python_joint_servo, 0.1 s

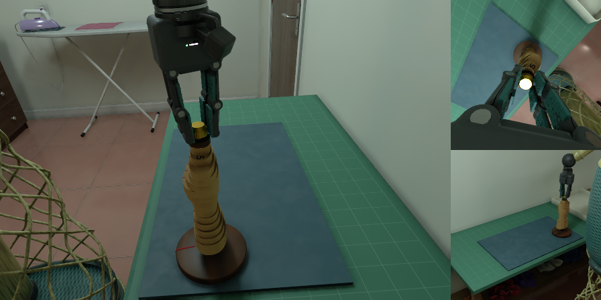R joints 129 44 33 120 103 52 -48, 636 -245 300, 2 3 -100, -96 -29 -3, 25. Torso joints 817. Camera 653 -638 498, 5 84 -54, 99 -9 -5
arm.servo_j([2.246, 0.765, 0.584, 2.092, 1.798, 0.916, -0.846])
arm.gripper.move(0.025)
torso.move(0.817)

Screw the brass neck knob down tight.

arm.servo_j([2.242, 0.763, 0.584, 2.091, 1.796, 0.913, -0.844])
arm.gripper.move(0.000)
